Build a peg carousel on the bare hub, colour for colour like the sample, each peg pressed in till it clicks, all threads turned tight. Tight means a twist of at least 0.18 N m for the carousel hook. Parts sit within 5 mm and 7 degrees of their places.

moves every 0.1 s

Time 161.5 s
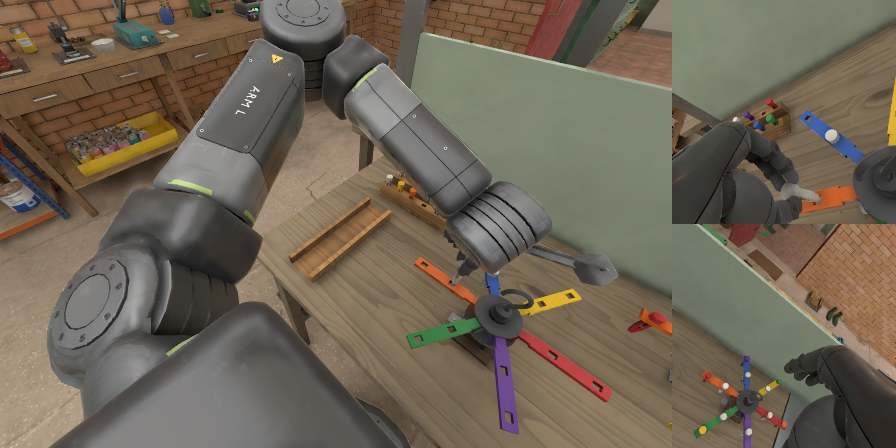C549 R630517256500600500571500571096t515488623i521606624m504606625r487607622l472604602e625524184 L561599318499600500451499413010t515468624i523443625m506441625r490457556l478458551e495525349 E545548

L502500502500504506500
L501504501
L499508500
L498513500
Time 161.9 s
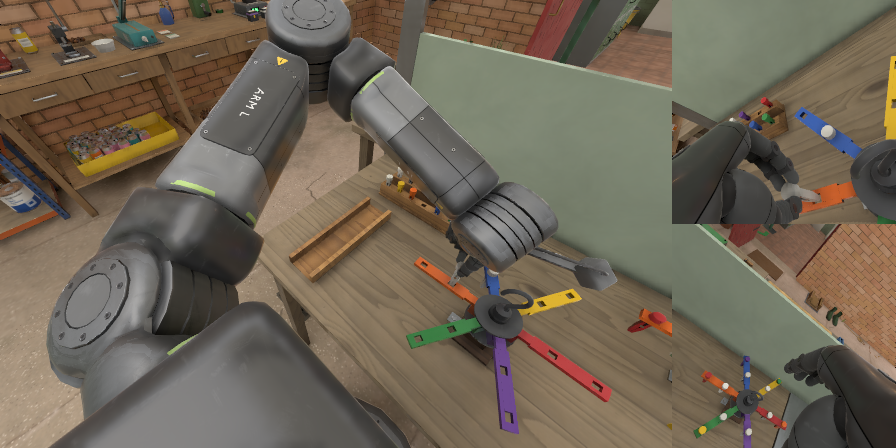C549 R630517256500600500571500571096t515488623i521606624m504606625r487607622l472604602e625524184 L561601318494600500448497415010t515468624i523443625m506441625r490457556l478458551e497525349 E545548

L499517500500500500500
L499518500
L498518500500499500500t500486496m500508496
L498518500500498500500
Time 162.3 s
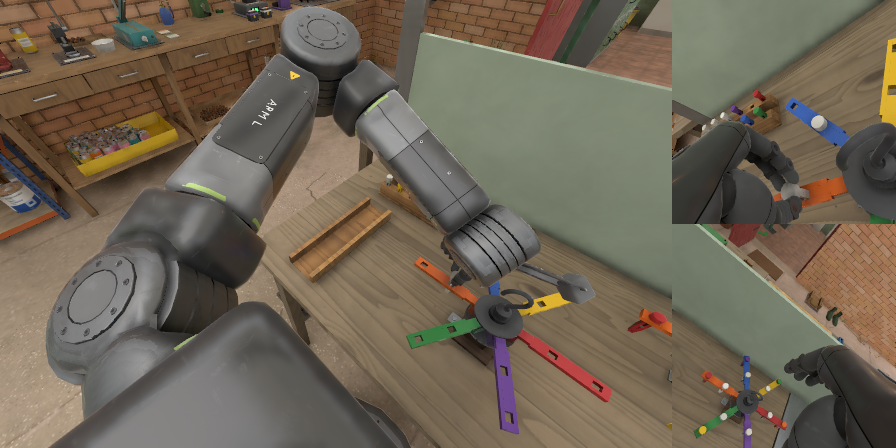C549 R630517256500600500571500571096t515488623i521606624m504606625r487607622l472604602e625524184 L561610318494600500449497414010t515468624i523443625m506442625r490457556l478458551e499530349 E545548

L498519499
L497516500499499499500
L497514501497500497500
L497511501497500497500
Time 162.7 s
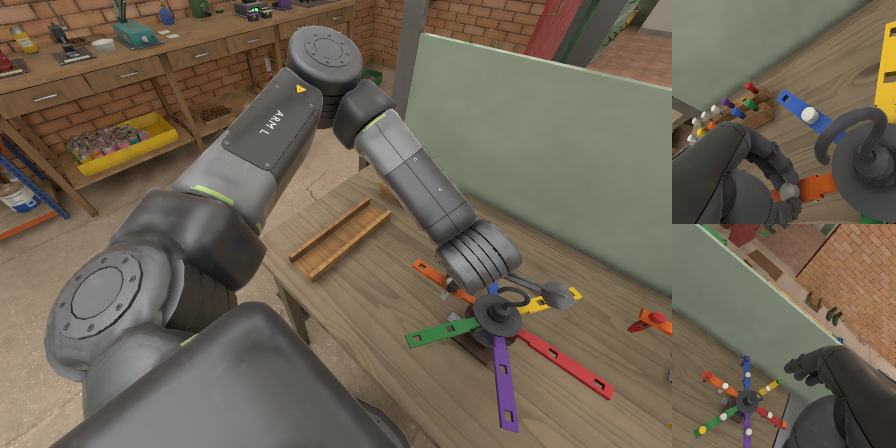C549 R630517256500600500571500571096t515488623i521606624m504606625r487607622l472604602e625524185 L561616319497600497450496414010t514468624i523444625m506442625r490457556l478458551e500535350 E545548

L497511501497500498500t501484495i499506498m500509496
L497512500t501481494i499507498m500509496
L497511500t503478493i499508497
hold
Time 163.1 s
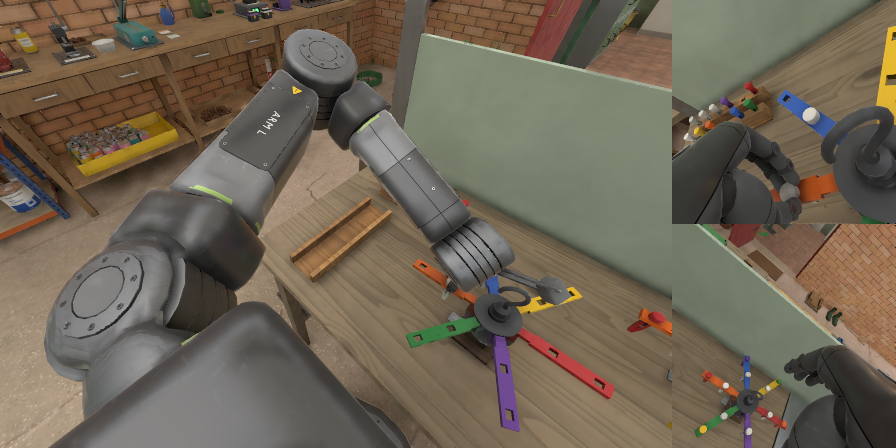C549 R630517256500600500571500571096t515488623i521606624m504606625r487607622l472604602e626524185 L561616319499600496450496414010t514468624i523445624m506442624r490457556l478458551e498536351 E545548

L498510499
L498502498501500503500
L500494497503500505500e513488492
L501490497503501504500e510487493
